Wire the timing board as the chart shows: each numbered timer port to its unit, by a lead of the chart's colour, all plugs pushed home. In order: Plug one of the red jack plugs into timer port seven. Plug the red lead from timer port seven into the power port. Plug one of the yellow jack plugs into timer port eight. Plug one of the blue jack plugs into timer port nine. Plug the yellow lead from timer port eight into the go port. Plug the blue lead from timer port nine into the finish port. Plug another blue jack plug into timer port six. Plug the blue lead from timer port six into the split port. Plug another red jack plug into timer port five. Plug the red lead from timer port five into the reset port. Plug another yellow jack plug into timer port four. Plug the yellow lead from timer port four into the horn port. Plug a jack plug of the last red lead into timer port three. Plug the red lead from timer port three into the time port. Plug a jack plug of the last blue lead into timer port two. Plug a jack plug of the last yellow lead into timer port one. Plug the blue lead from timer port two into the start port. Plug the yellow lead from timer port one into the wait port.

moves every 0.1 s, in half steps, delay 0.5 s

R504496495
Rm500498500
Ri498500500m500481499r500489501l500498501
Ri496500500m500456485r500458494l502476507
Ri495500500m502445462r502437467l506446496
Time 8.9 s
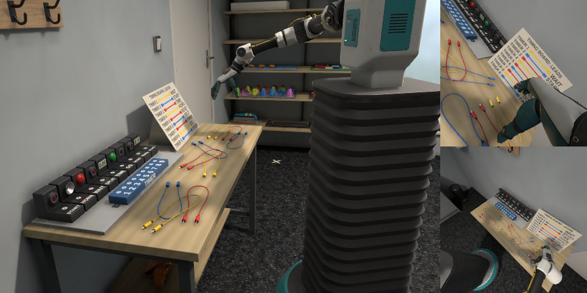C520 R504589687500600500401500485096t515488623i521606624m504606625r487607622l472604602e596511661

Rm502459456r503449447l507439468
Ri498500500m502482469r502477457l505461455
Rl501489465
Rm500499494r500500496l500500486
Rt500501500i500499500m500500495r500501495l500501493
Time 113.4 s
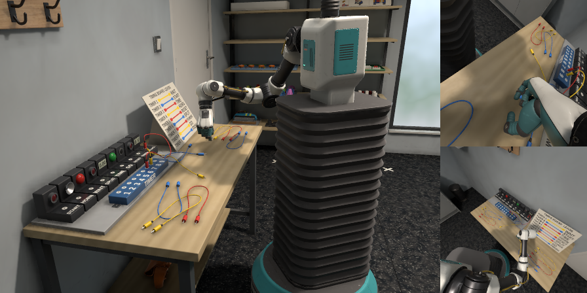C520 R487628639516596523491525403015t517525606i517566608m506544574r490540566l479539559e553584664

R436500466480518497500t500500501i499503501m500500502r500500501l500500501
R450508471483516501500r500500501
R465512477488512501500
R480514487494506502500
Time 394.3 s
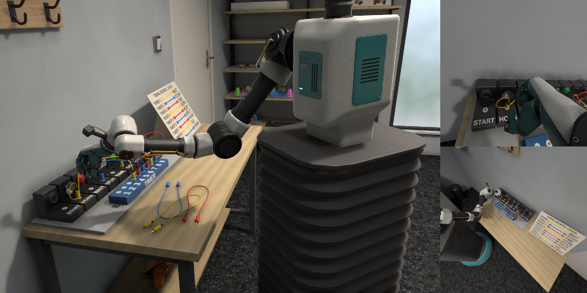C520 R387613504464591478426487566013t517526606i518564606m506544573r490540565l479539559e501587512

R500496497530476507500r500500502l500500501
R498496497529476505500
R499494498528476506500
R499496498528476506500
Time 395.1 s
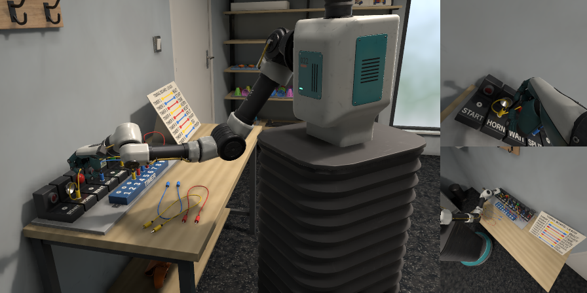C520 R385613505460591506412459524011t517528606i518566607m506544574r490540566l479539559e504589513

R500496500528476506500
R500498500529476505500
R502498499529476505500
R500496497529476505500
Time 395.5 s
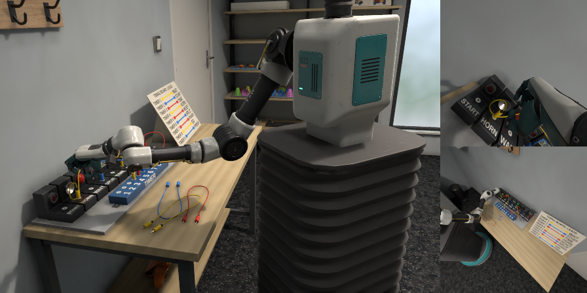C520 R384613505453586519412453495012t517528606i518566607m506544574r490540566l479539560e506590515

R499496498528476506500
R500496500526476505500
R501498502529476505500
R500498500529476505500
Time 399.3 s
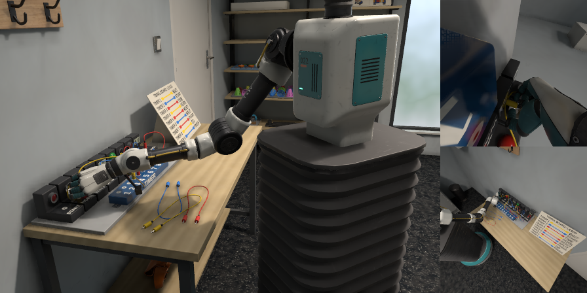C520 R376629509415543532465500406007t517531607i518562608m506544574r490540566l479539560e502587520

Rt502518490i503483488
Rt502518490i504482489m500500497r500500497l501500497
R504496499t502518490m500500497r500500497
Ri504482488m500500497l501501498
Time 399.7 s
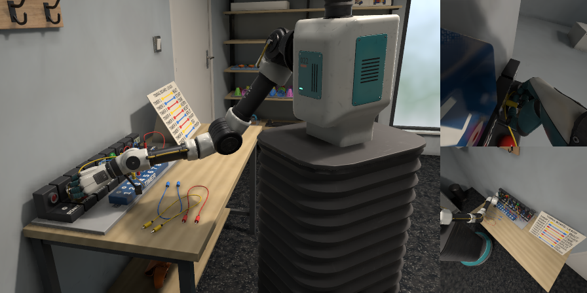C520 R376629508415543532465500406004t517532607i519558609m506544574r490540566l479539560e502587520

Rt502518490m500500497r500500497l500500498
Ri504481487m500500497l500500498
Rm500500497r500500497l500500498
hold
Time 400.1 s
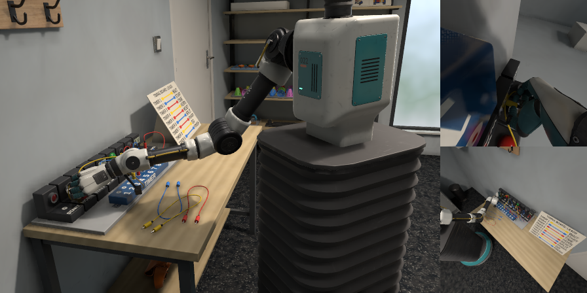C520 R376629508415543532465500406000t518535605i519557608m506544571r490540563l479539557e502587520

R502494499t502518489m500500497r499501498l500501498
R502492499
R500488497
R500484497m500501499r500501499l500501499
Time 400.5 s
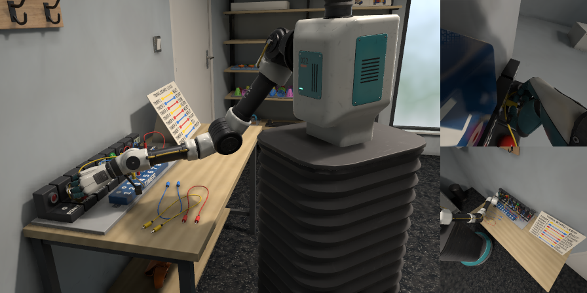C520 R376629509415543532465500406000t518535606i519556608m506544567r491540560l479540554e502587520

R500480497
R502480499500500503500
Rt502519489r500501499
R506492498
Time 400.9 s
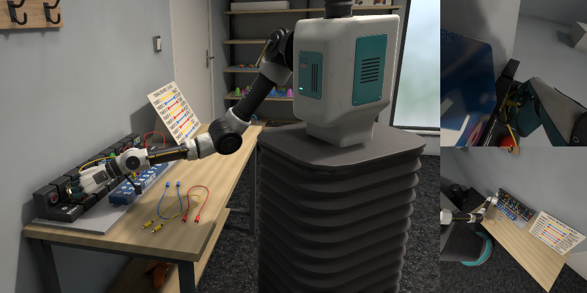C520 R376629508415543532465500406000t518535606i519556608m506544564r490541558l479541552e502587520

hold
R503498500
hold
hold
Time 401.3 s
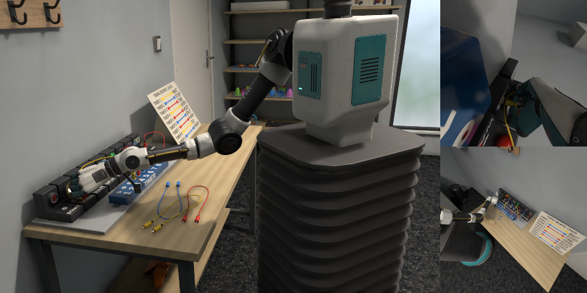C520 R375626508415542531465500406000t518535606i519556608m506545563r490542557l478542552e502587521

hold
R504488499
R504478499
R504472499500504500500
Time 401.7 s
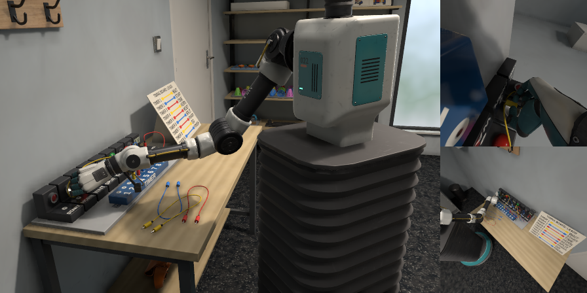C520 R376626508415542531465500406000t518535606i519556608m506545563r490542556l478542551e502587521

R506470498500512500500
R508476497500520500500
R509484495500524500500
R508488494500526500500
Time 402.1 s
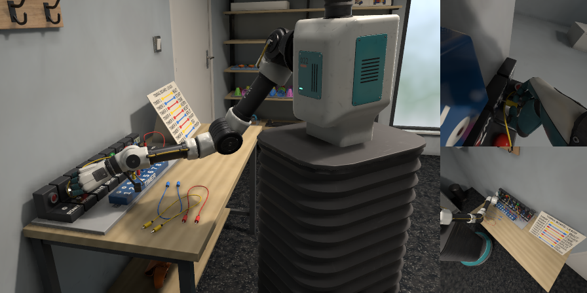C520 R376626508415542531465500406000t518535606i519556608m506545563r490542556l478542551e503587521

R508490494501526502500
R509490495501528502500
R511488494500530500500
R511486494501534502500
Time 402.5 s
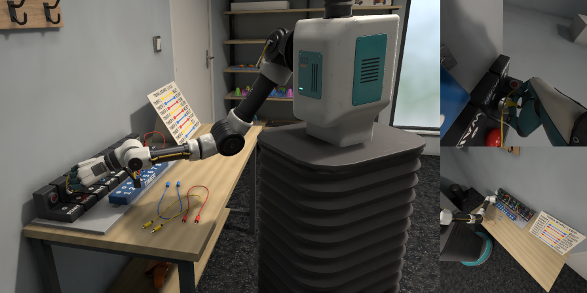C520 R377621509418543538458500409000t518535606i519556608m506545563r490542556l478542551e504589519

R511486494501536502500
R509486495500536503500
R510486497498536501500
R512486496500534500500
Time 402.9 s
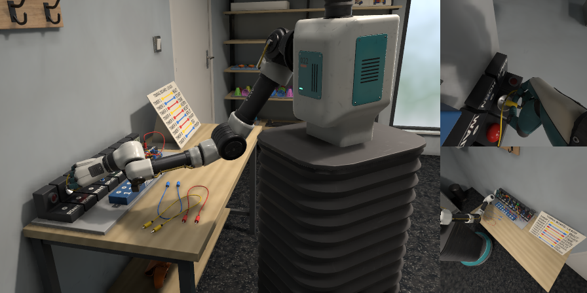C520 R379620508427543554441501419000t518535606i519556608m506545563r490542556l478542551e505590514

R512486496500534500500
R510488497503534500500
R509488495500530500500
R508490497500522500500
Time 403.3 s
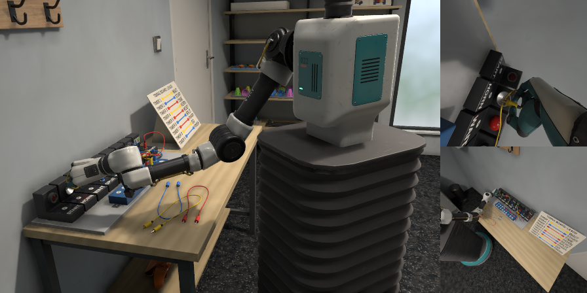C520 R381618508443542570422500437000t518535606i519556608m506545563r490542556l478542551e503589507

R506492498500512500500
hold
hold
R497496502500494500500
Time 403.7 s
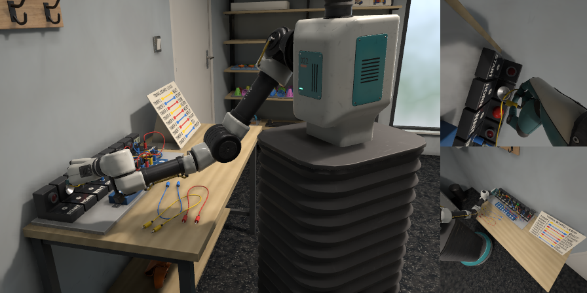C520 R384616508465542584408500462000t518535606i519556608m506545563r490542556l478542551e498584498

R492498503500486500500
R486498505500476500500
R485498507500468500500
R482498509501466502500
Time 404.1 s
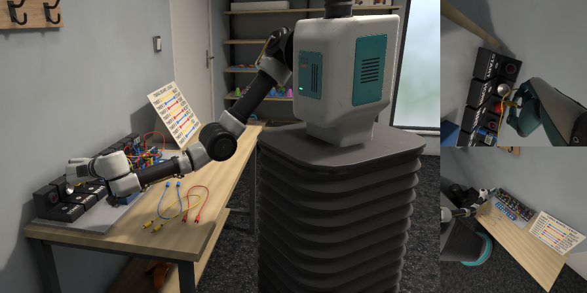C520 R385615508472542586405500469000t518535606i519556608m506545563r490542556l478542551e496583496

R482500509501468502500
R484498505500474500500
R490498503500480500500
R496496501500488500500
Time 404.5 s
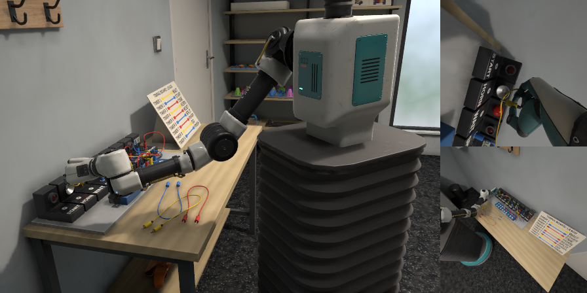C520 R382616509461543582410500457000t518535606i519556608m506545563r490542556l478542551e498585501

hold
hold
hold
R503504500498500501500
